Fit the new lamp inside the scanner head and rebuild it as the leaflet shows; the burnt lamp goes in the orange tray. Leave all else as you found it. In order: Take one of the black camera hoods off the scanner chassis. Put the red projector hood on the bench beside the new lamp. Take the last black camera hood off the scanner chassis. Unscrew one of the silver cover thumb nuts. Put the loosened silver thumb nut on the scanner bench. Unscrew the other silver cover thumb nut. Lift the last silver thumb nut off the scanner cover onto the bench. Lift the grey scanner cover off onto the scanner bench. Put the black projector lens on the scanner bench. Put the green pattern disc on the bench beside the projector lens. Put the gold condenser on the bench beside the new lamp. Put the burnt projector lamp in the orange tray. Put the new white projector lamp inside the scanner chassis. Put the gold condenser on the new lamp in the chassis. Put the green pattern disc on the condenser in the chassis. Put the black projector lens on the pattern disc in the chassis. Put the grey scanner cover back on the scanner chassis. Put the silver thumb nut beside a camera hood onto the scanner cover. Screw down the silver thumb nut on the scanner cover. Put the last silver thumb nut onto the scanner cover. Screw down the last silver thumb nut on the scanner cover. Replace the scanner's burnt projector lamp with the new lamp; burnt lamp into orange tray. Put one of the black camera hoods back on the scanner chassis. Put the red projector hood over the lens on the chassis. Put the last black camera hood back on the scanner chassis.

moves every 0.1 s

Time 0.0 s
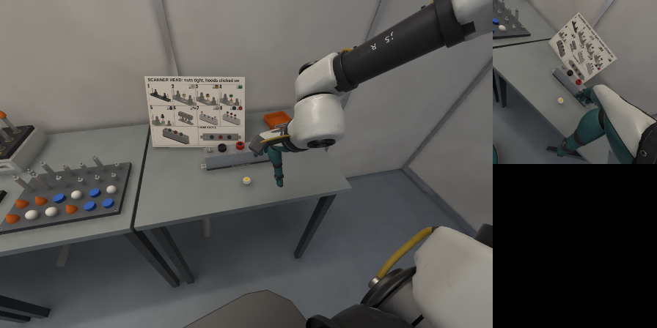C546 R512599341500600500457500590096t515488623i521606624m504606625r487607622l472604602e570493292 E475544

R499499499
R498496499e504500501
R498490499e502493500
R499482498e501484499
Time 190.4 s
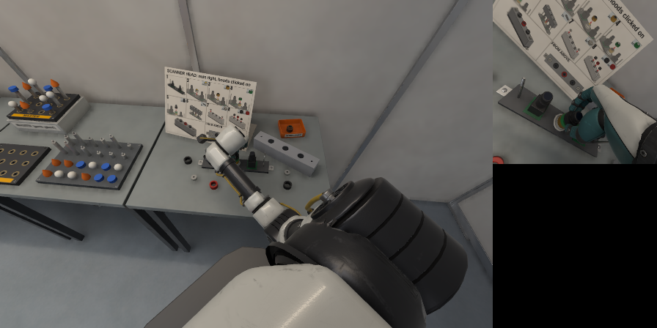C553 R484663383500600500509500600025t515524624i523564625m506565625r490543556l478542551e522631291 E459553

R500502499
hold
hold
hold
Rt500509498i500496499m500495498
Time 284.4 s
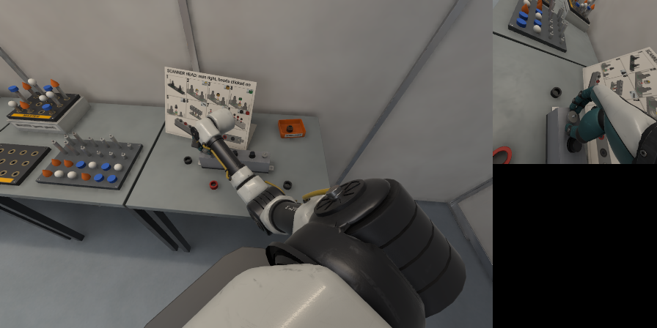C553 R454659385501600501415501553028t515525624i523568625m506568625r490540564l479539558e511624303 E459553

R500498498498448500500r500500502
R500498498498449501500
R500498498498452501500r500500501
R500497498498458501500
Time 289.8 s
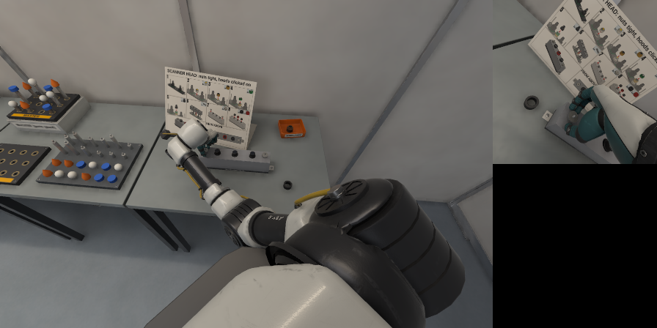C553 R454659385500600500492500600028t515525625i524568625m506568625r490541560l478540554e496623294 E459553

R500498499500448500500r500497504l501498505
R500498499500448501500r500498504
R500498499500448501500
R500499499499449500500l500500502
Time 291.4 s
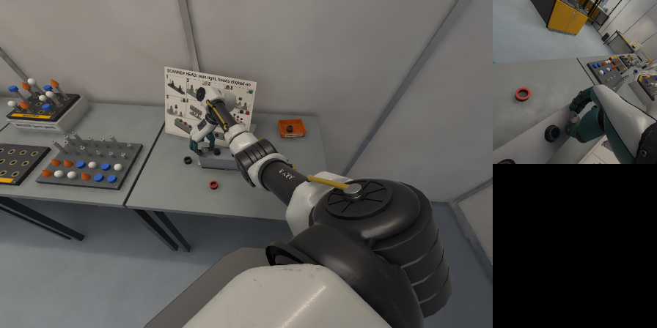C553 R454659385500600500409500458028t515525625i524568625m506568625r490540566l479539559e503602325 E459553

Rt500506500
Rt500506500i500495500m500495500
R500498498t500500499i500495500m500495500
Rt500505498i500498499m500498499
Rt501516496i499494498m500494497r500500498l500500498
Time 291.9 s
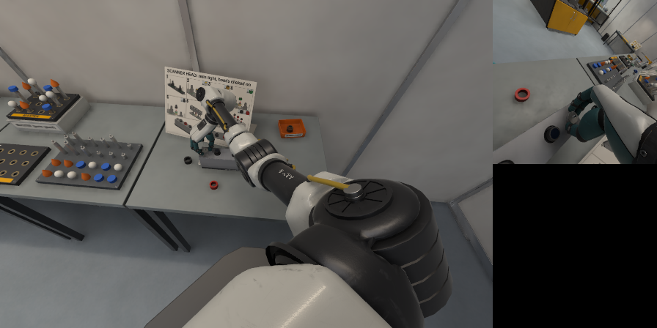C553 R454659385500600500409500458020t515528624i524562625m506562626r490540566l479539559e503602325 E459553

Rt502526492i498490497m500490495r500500497
Rt503529490i498488496m500488495l501500497
R500498498500502500500i498487495m499487494r500500497
R500498498500514500500r500500497l501501498
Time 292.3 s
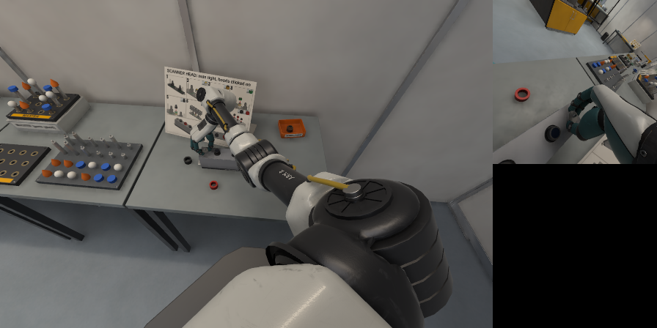C553 R454659385500600500408500461016t514531624i524562625m506562625r490540562l479539556e504603325 E459553

R500498498500527500500r500500497l501501498
R500498498501536500500i497488496r500500497l500500498
R500498498501544500500t505527490l500500498
R499498498501550500500r500501497l500500498
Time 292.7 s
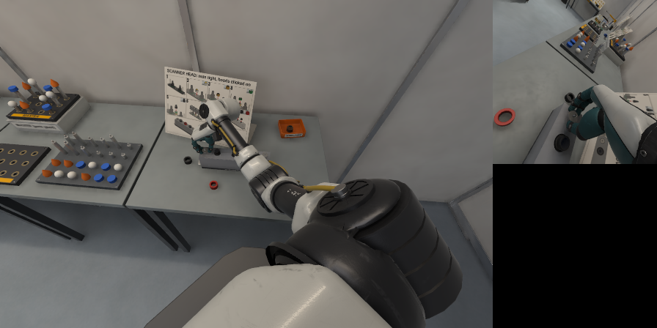C553 R454659385500600500401500517016t515531624i524562625m505562625r491540559l479540553e513616315 E459553

R499498498500552500500
R499498498500553500500i498486495l500501498
R499498499501553500500
R499498499501553500500r499501499
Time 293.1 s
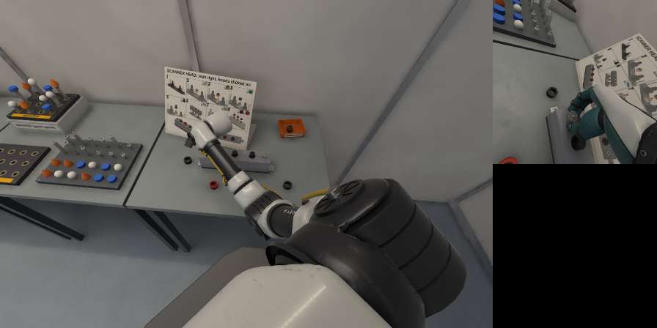C553 R454659385500600499441500580016t515531624i525562625m505562625r491541557l479541551e510625300 E459553

R499498499501553500500
R499498499501552499500
R499498499501552499500r500502499l500501500
R499498499500553499500
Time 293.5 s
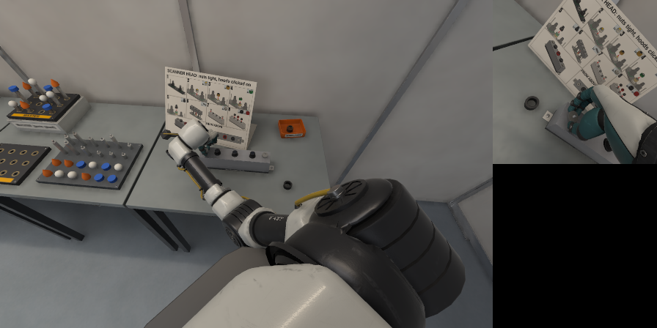C553 R454659385499600500512500599015t511532624i525561625m505562625r490543556l478542551e497624294 E459553

R500498499500553499500t508527489
R501497499501548499500
R501497499501530499500t512526490m500486494
hold
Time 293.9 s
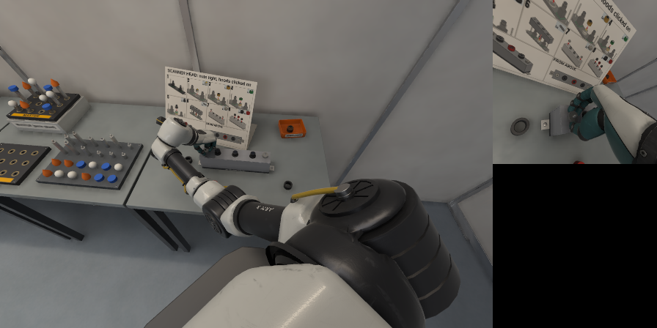C553 R454659385500600501562500579014t508532623i525560625m506562625r490543555l478542551e486615299 E459553

Rt515526490m500486494
hold
Rt512519494i497491497m500490496
Rt503506499i499497499m500497499
Rt499499500i500501500m500501500
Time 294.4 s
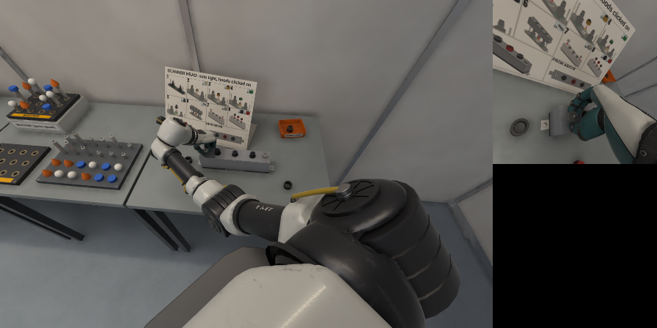C553 R454659385500600501562500579015t508531624i526560625m506563625r490543555l478542551e485615299 E459553

Rt500497500i500504500m500503500
Rt501495500i500505500m500505500
Rt505491500i499510500m500509500r500499502l500500503
Rt506493500i499507500m500506500r500498506l501498505
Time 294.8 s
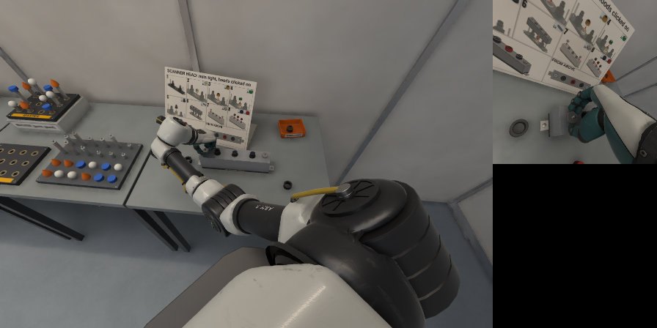C553 R454659385500600501562500578027t509525624i525567625m506568625r490543556l478542552e485615299 E459553

Rt505496500r500498504l501497504
Rt503500500i499501500r500498506l501498504
Rr500499505l500499504
R500498498l500500503
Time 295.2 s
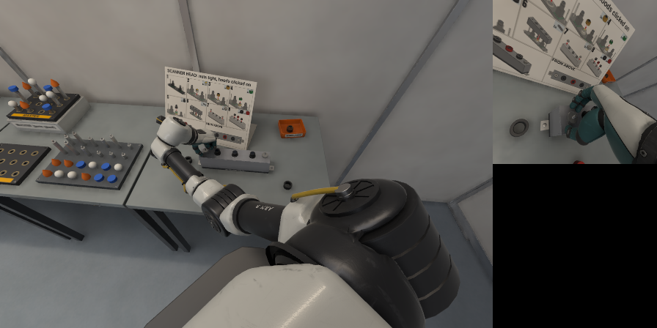C553 R454659385500600500562500578034t514522624i524571625m506571625r490540564l479539558e485614299 E459553

Rr500500502
R500495498r500500501
R503485498500498500500
R508476498500494500500
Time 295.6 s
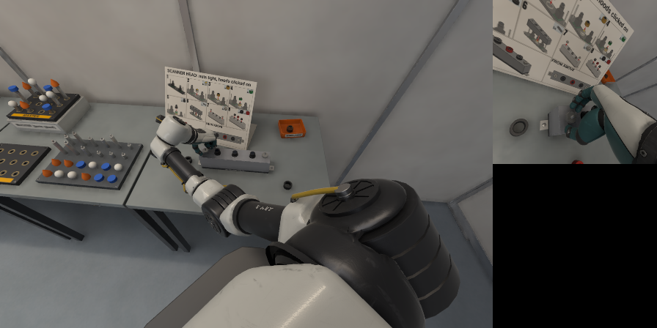C553 R454657385500600500561500579034t514522624i524571625m506571625r490540566l479539559e486615299 E459553

R520475497500490500500
R533479495500486499500
R544487495500482499500
R549493494500479500500
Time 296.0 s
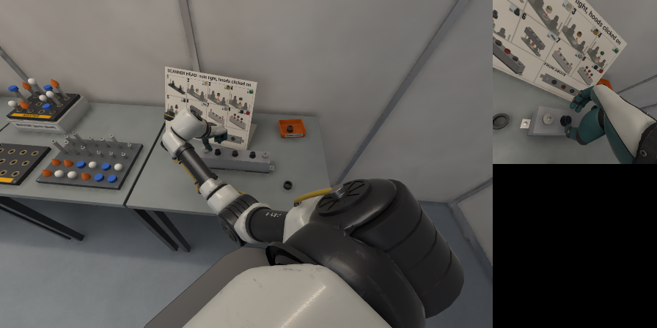C553 R467649384500600500545499589034t514522624i524571625m506571625r490540566l479539559e497623296 E459553

R550497494500477500500
R550500494500477500500
R550503494500477500500
R549504494500477500500
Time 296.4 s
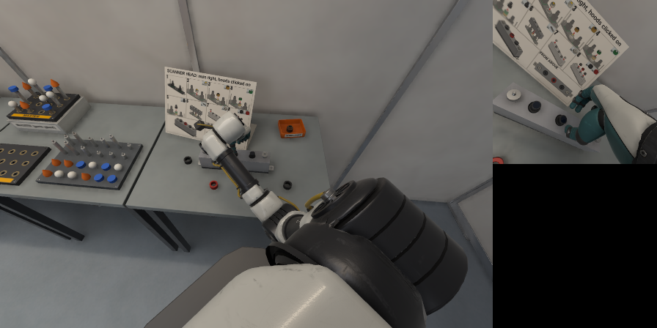C553 R488650382500600501513499599034t514522624i524571625m506571625r490540566l479539559e526630294 E459553

R548505494500478500500
R547507494500480500500
R543508495499483500500
R536509495499486500500
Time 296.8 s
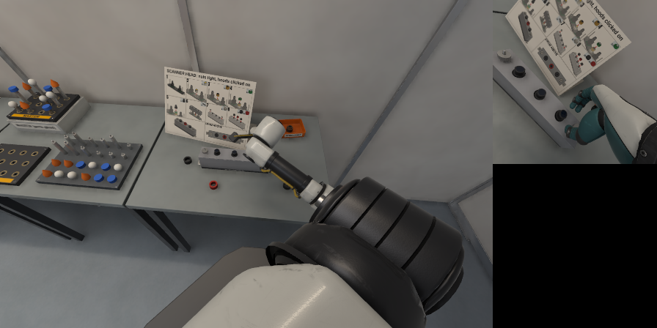C553 R507653380500600501483499599034t514522624i524571625m506571625r490540566l479539559e565618296 E459553

R522512497499491500500
R509514498
R501509500
R499504500
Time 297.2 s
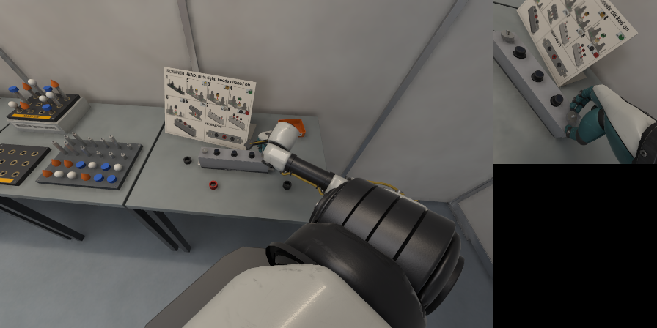C553 R514658379500600500475500597034t514522624i524571625m506571625r490540566l479539559e575611296 E459553

hold
hold
hold
hold
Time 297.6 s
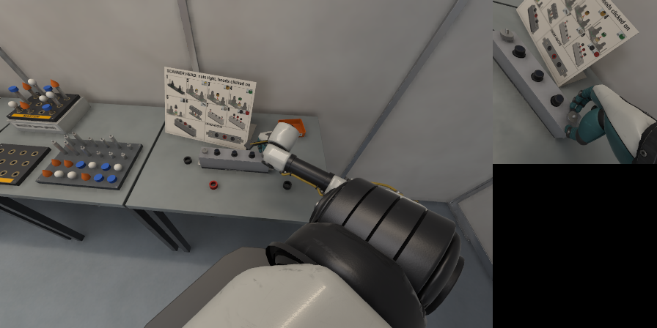C553 R514659379500600500475500597034t514522624i524571625m506571625r490540566l479539559e575611296 E459553

hold
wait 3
R498500500
hold
hold
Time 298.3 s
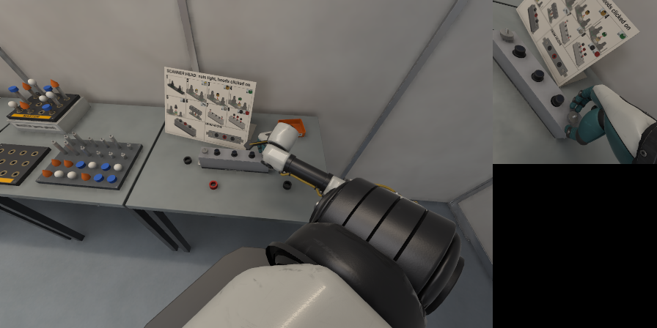C553 R514659379500600500475500597034t514522624i524571625m506571625r490540566l479539559e574612296 E459553

R499498500
hold
Rt501504500i500496500m500495500
hold
Rt500504500i500496500m500495500
Rt500503501i500496501m500495500
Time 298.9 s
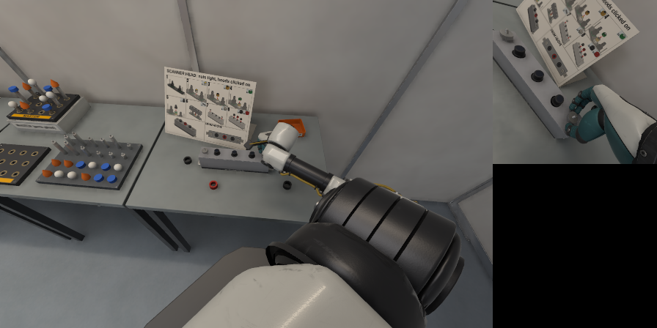C553 R514659379500600500475500597026t515526624i524567625m506567625r490540566l479539559e574612296 E459553

Rt500503501m500495500
Rt500504500i500495500m500495500
Rt500506500i500493500m500500499
Rt500501499i500493499m500500499
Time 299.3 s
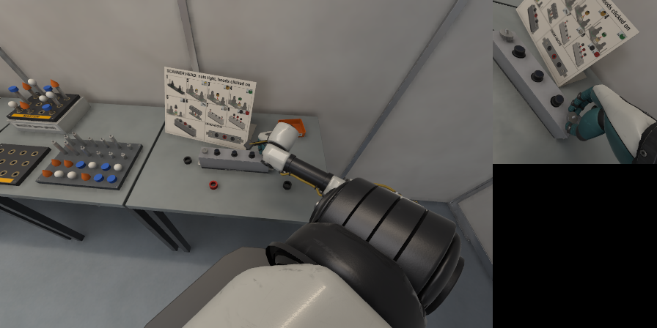C553 R514659379500600500475500597020t515528625i524562626m506564626r490540566l479539559e574612296 E459553

Rt500506499i499497499m500496499
Rt501515495i498494497m500490497r500500498l500500498
R499499499500501500500t502522493i498491496m499488496r500500497l501500497
R500499499501507500500t502521493r500500497
